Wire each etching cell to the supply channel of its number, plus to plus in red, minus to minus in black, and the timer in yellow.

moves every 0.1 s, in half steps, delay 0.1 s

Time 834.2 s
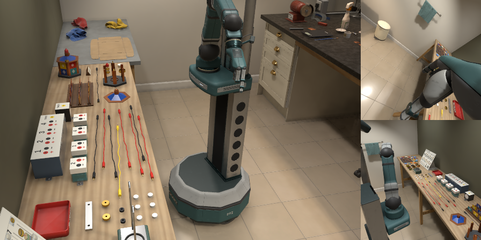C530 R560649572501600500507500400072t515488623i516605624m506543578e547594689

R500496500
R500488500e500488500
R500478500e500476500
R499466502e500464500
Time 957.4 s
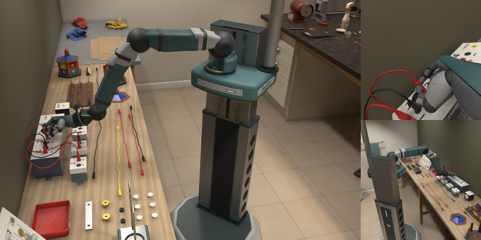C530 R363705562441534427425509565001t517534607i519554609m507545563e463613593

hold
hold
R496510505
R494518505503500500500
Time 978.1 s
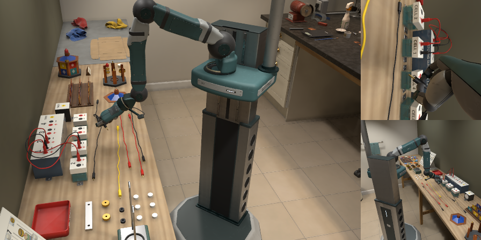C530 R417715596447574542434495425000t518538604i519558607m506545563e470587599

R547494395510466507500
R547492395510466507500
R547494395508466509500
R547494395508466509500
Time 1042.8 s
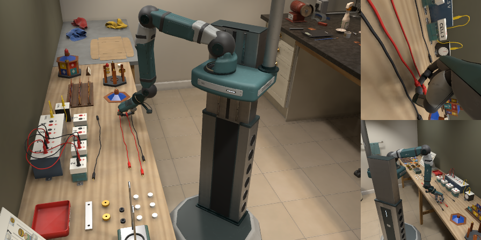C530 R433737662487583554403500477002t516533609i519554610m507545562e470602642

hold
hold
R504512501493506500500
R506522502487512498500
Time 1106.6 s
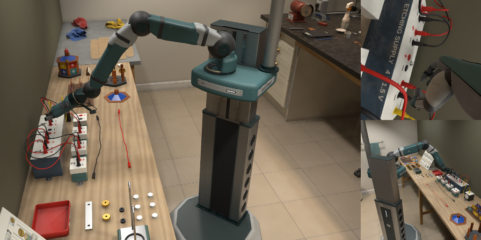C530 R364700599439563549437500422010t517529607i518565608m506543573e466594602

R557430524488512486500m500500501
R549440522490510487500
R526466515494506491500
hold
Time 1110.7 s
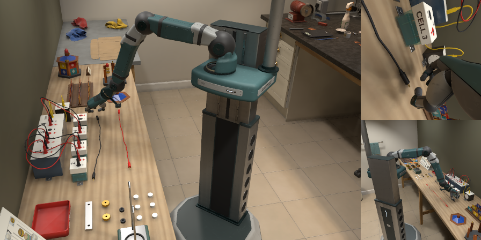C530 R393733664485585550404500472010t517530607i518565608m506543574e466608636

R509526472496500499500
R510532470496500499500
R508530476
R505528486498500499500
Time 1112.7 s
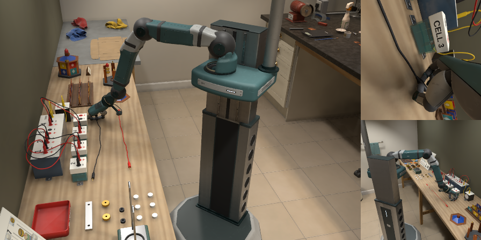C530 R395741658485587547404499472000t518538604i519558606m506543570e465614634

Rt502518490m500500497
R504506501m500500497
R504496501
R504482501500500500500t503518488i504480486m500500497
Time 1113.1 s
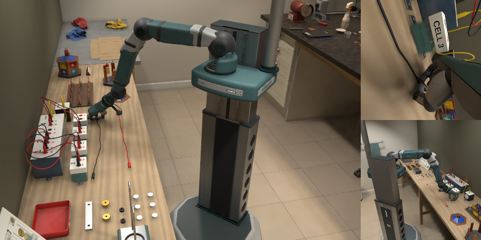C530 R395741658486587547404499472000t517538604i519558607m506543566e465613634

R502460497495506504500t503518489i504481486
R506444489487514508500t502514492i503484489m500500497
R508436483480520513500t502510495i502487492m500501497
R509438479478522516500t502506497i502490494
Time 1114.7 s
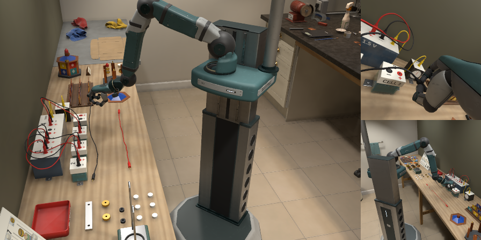C530 R399711642462592499414465536000t517536605i518557607m506545563e470589629

R502498481471516515500
R500498483471516515500
R502496484471516515500
R502496484471514515500
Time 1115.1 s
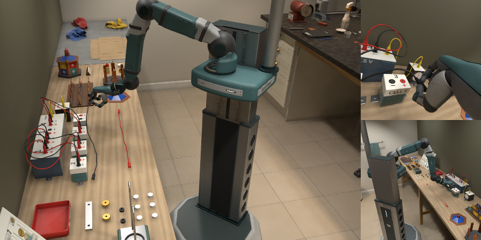C530 R398710638451586485423465553000t517536605i518557607m506545563e469591628

R500496483470514517500
R502498481470514517500
R502496481470512517500
R500496483468512516500
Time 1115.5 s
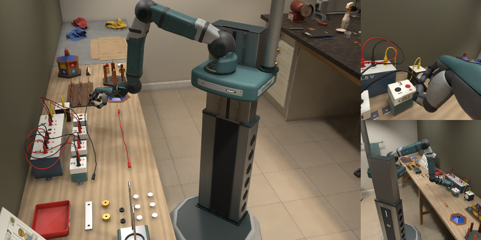C530 R398709634439574473433470568000t517536605i518557607m506545563e468594627

R500498483468512516500
R499496482468510516500
R499496482468510516500
R499498482468510516500
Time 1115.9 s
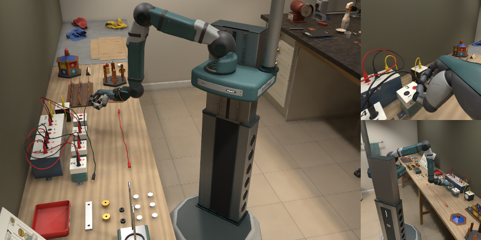C530 R398707630429559463442481579000t517536605i519557607m506545563e466598625

R496500482468508516500
R490502483468508513500
R472508487470506513500
R454516491474504511500
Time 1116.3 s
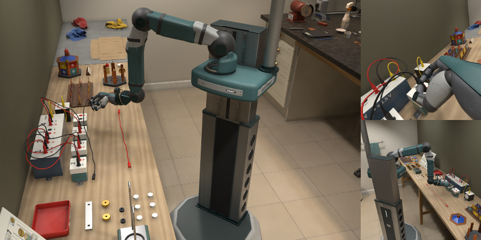C530 R396707626421542455449495586000t517536605i519557607m506545563e464603623

R441524498484502508500
R436526504t501509496i502489493
R455518506t502512494i503487491
Rt502514493i503485490
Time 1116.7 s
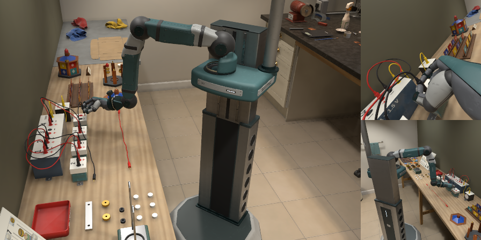C530 R383711625418533453450501587000t517536605i518557607m506545563e462612622

hold
Rt501509496i502489493m500500499
Rt501507497i501491494
hold
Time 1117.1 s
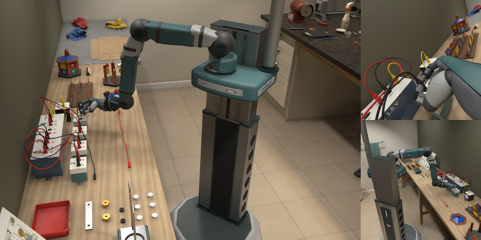C530 R383712625418533453450501587000t517536605i519557607m506545562e462612622

hold
R502500501
hold
hold
hold
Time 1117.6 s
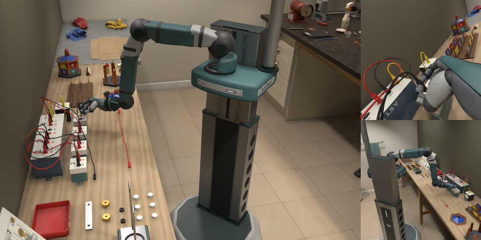C530 R383712626418533453450501587000t517536605i519557607m506545562e462612623

R496508499493502500500
R491516498487504500500
R490516500489502502500
R492512501
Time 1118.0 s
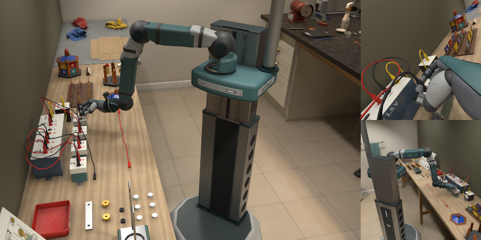C530 R381714625418530452451506587000t517536605i519557607m506545562e462614622

R493508502500500500500
R496508502
R499504502506498495500
R503502500513496490500
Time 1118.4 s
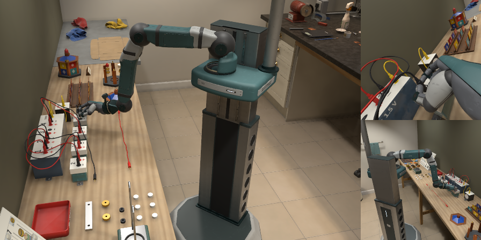C530 R380716626418532452451505587000t517536605i519557607m506545562e462616622

R506502499518494483500
R507502500520492480500
R506502499514494485500t501509496i502489492m500500501
Rt501512495i503487491
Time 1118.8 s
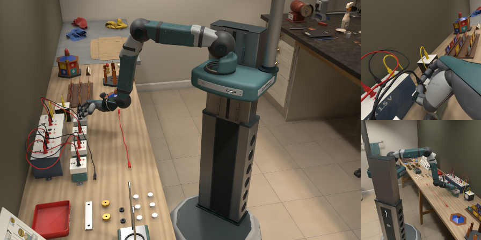C530 R381717626425546453448500585001t517536606i518557607m506545562e463611623

Rt501509496i502489492
Rt501512495i503487491
R502500501500500500500t502514493i504485489
Rt502516491i504483487
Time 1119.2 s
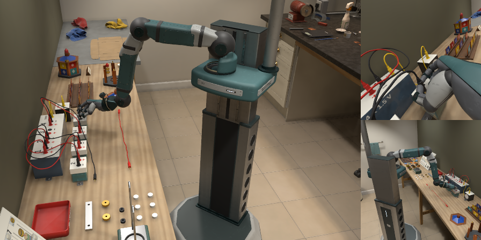C530 R381717626425547453447500585000t517536606i518557607m506545563e463610623

Rt503520488i505480484
Rt503521487i505479483
Rt503522487i505478483
R500506500
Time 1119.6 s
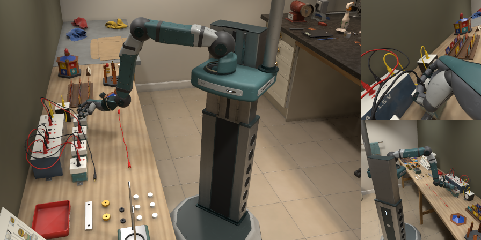C530 R382717626425547453447500585000t517536606i519557607m506545563e463610623

R500508500
R503512500
R503514500
R504516498
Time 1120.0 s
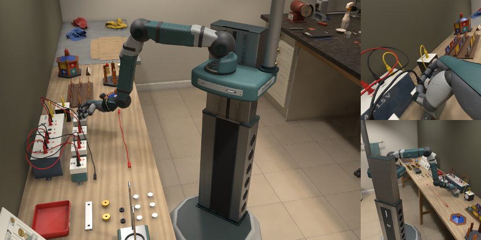C530 R381718626425547453447500585000t518536606i519557607m506545563e462612623

R505518496
R507524498
R507528498
R505526496t503522486i505478485
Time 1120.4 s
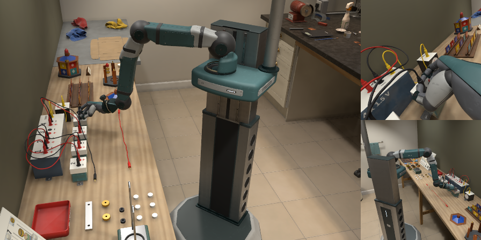C530 R381720625425546453447499585000t518537605i519557607m506545563e462614622

R506522495500500497500
R509524494
R511526498
R512526501
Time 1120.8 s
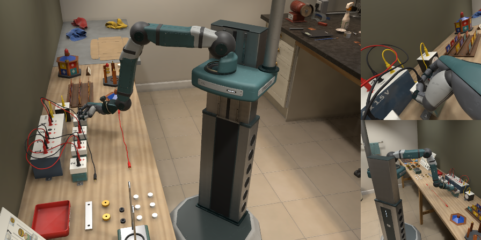C530 R381721625425546453447499585000t520538604i518558608m506545563e462615622

R510528503
R508528503
R505522504t500513493i503485491
R503508502t499502499i500497499
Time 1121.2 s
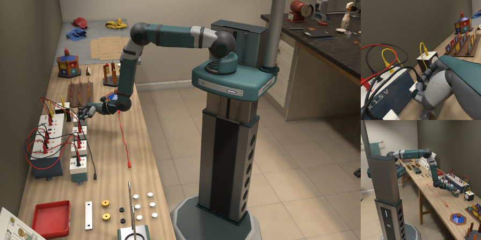C530 R381721625425546454447498585000t521538604i518558608m506545563e462616622

R502496501t499498500i500501500
R500492500t499497500i499504500
R506486505t499495500i500507499m500499502
R520476513499504502500t497493501i499506499m500499505
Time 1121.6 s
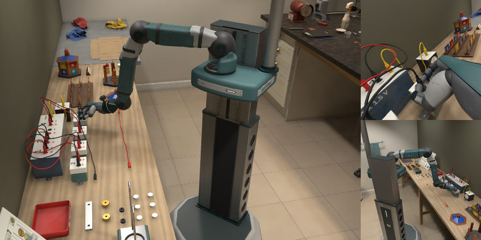C530 R382720626425547454447500585004t521534604i518562608m506545563e462613623

R538464519501504498500t497494502m500500506
R554454518505502494500t498498502i500501500m500500506
R563442513508500486500i500499500m500500506
R572434504511496478500m500499505
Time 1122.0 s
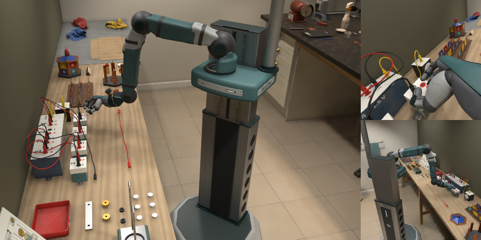C530 R393710630427552457449500586011t518529606i518565608m506544570e466599625

R566440500511494478500
R538466499507496488500
Rm500500501
R500502497
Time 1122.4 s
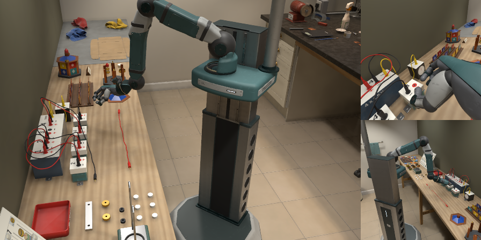C530 R402703630433561458447500585010t518530607i517565608m506543573e471586625

hold
R502502504504498498500
R505504519518494493500
R509506532528490489500
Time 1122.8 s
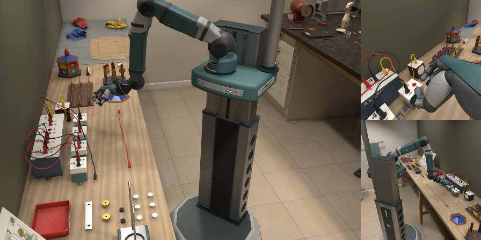C530 R402703632435565460445497584009t518530607i517565608m506543574e471586626

R512508537532488487500
R513508535532486487500
R513508535531486486500
R511510536531486486500
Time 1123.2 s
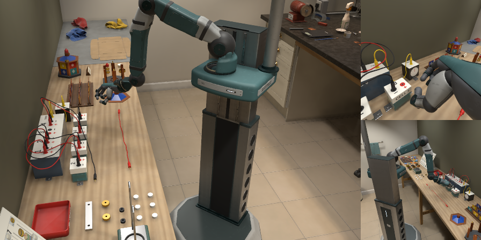C530 R405706639446579471436484576009t518530607i517565608m506543574e473585630

R511510536531486486500
R513510535529484485500
R513508535529484485500
R513508535529484485500
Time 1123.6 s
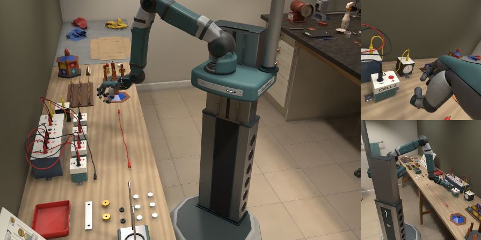C530 R408708647457589485427476563009t518530607i517565608m506543574e474584634

R512508537529484485500
R512510537529484485500
R511510536528482483500
R512510534528482483500
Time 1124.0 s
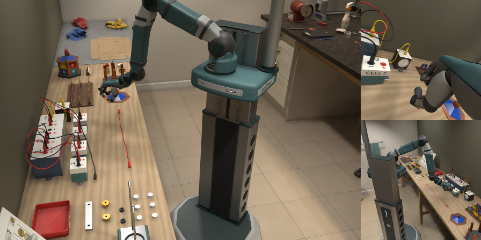C530 R411710656469595500417473548009t518530607i517565608m506543574e475584637

R513510535528482483500
R513514535528482483500
R511518536526482482500
R511520536526482482500
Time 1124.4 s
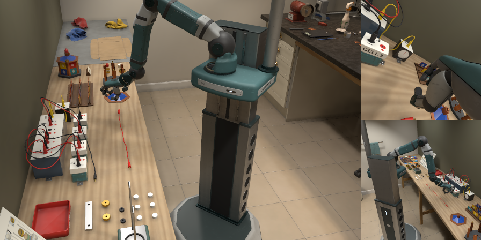C530 R414713664480597516408476530009t518530607i517565608m506543574e476585640

R512522534526480482500
R512526534525480484500
R513532535525480484500
R513540535525480484500
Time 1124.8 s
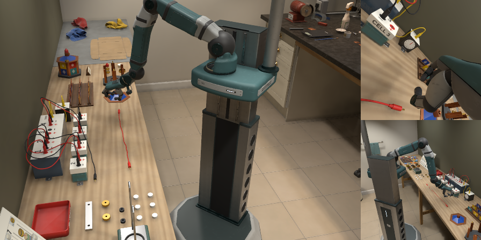C530 R417719671488594531402483513009t518530607i517565608m506543574e476589644

R512548534523480483500
R512552534525478481500
R512556534525478481500
R511548528519482485500
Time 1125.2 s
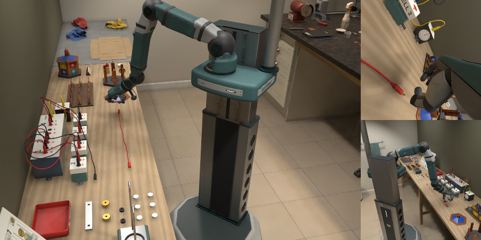C530 R419730679494588546400496495009t518530607i517565608m506543574e474598648

R508526516510490493500
R504506505
R500500500500500500500
R500500500
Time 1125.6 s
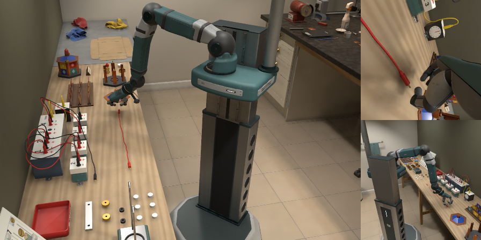C530 R420733681495586550400500490009t518530607i517565608m506543574e474601649

hold
R501504496
R503516482500496500500
R506528472
R505532474500496500500
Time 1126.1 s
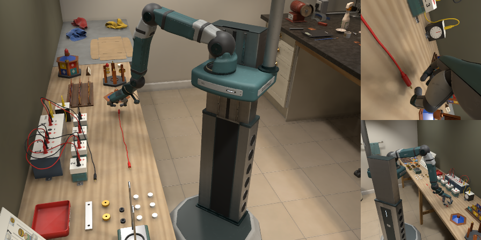C530 R421735679495586550401500489009t518530607i517565608m506543574e472604648

R503528482502496501500
R503524490
R501518496
hold
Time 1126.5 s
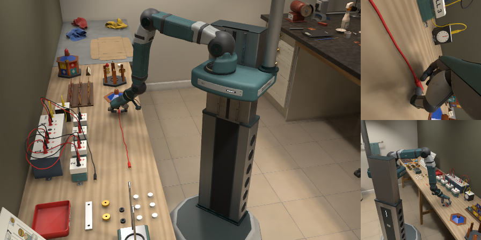C530 R421741676493586551401500487009t518530606i518565608m506543574e471608648

R501508498t500504500i500495500
hold
hold
Rt501503501i501496501
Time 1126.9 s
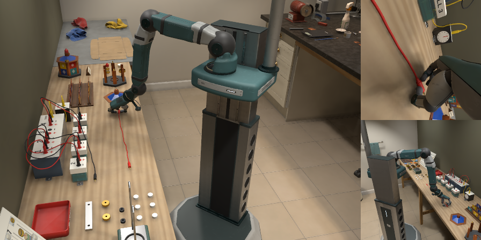C530 R421741676493586551401499487005t517533606i518562607m506543574e471608647

Ri501496501
Rt501501501
Rt500496500i500496501
Rt501504497i500494497m500500499
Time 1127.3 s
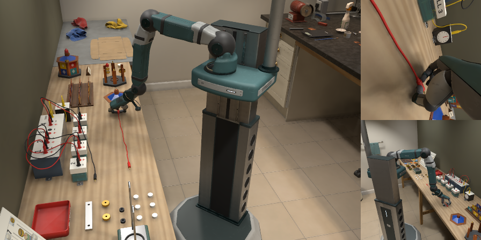C530 R421741676493586551401499487002t517534607i519559607m506543574e471608647

Rt502514492i502487492m500500497
Rt504523486i504482487
Rm500500497
Rt503522486i500481488m500500497
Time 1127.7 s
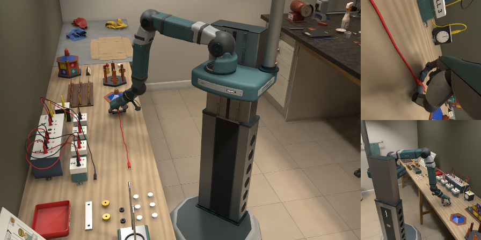C530 R421741676493586551401499487000t517535605i521557606m506543571e471608647

Rm500500497
Rt504523485m500500497
Rm500500497
R501502506
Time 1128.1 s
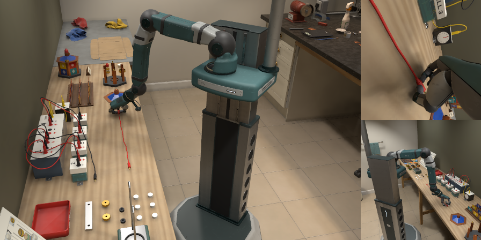C530 R421741675493586551401499487000t517535606i519557607m506544568e471608647

R501490506m500500497
R500472497498500499500
R499446479495502504500t504520486i503482487m500500497
R493428460491504508500t503516489i502485490m500501497
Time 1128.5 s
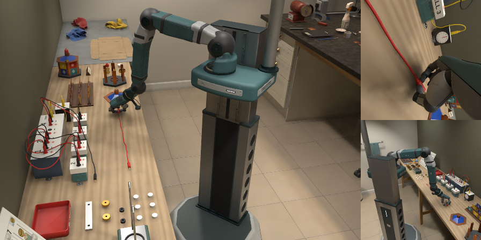C530 R421737675493586550401500487000t517537606i519557608m506544564e472602646

R488420446486506512500t503509495i502489493
R487418438483506512500t503511494i502488492m500501499
R487416435483506512500t503513492i501485490m500501500
R486418432482506514500t503516490i499483488
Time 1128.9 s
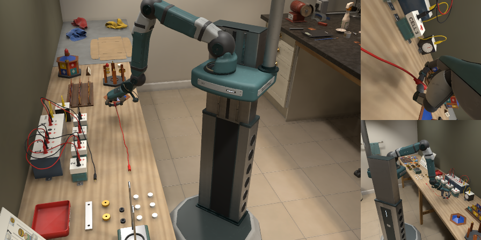C530 R419720663487590541401490492000t517537605i521557608m506545562e474586638

R486418432480506513500t504518489i504482487
R486418432482504511500t504520487i505480485
R486418432482504511500i504480485
R485420431479504511500
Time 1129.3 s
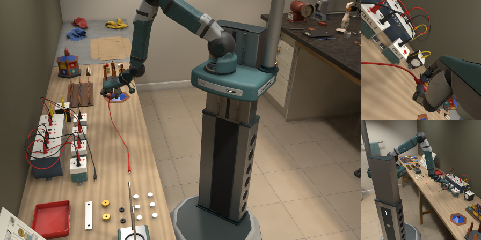C530 R416702648480593530402480497000t518537605i519557607m506545562e480572628

R482424428479504511500
R477428425479504511500t503519488
R473436419477502510500t502516491i503484489
R468446416474502511500t502512494i503487492m500501499
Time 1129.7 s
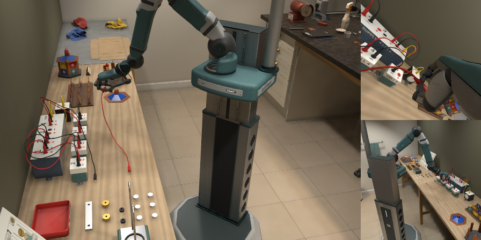C530 R411687633473595515404472504000t518537605i519557607m506545562e487562620

R462456411473502509500t501511494i502488492m500500499
R456466409473502509500t502514492i503486490
R452476408473502509500t503516491i504484488m500499501
R449486409471502508500t503518489i503482486
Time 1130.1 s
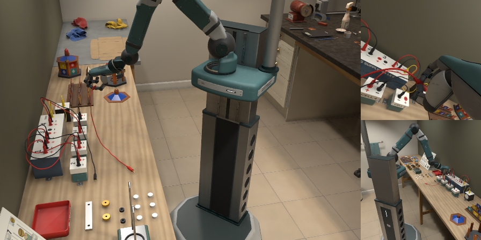C530 R403678614467594497406467511000t518537605i520557607m506545561e488560612

R447490407470502507500t503520488i504480485
R447494407470502507500
R447494407470502507500
R447494407471502505500
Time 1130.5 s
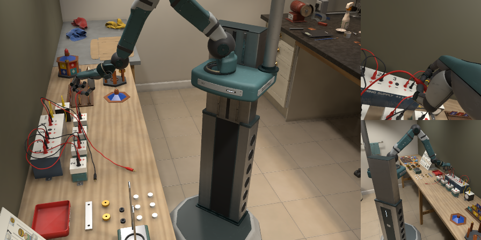C530 R392676594462590478408466520000t517537605i519557607m506545562e484565605

R447494407469502504500
R448496413469504504500
R450504424466506505500
R451516443465510503500
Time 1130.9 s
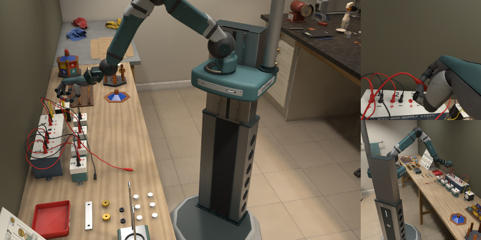C530 R380675575459582460410470530000t517537605i519557607m506545562e479572598

R456530469465514503500
R462540494466516502500
R468546513466518502500t504519489i505481485
R471552525468520503500t503517491i504482487
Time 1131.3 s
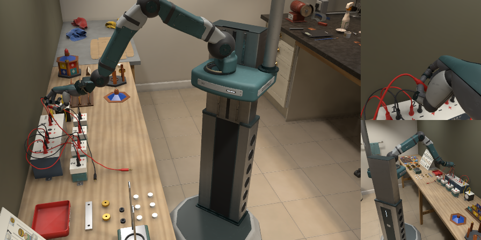C530 R371681568453569445414478546000t517537605i519557607m506545562e472584596

R473556532468520503500t502513494i503486490m500501499
R472558537468520503500t502509496i502489492
R472556537468518503500t502507497i502490493
R472556537468518503500
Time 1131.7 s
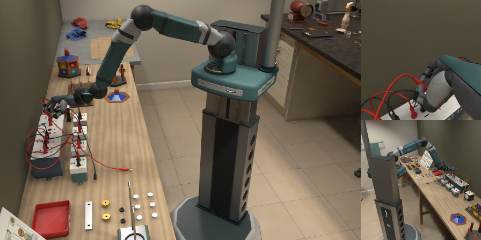C530 R365692574444554437422490561000t517537605i524556607m506546561e465598599

R472558537468518503500t503509496i497489492m500499501
R477550533472514504500t503509497i500489493
R488526519486508502500t503511495i502488491
R497506508t502509497i502490493
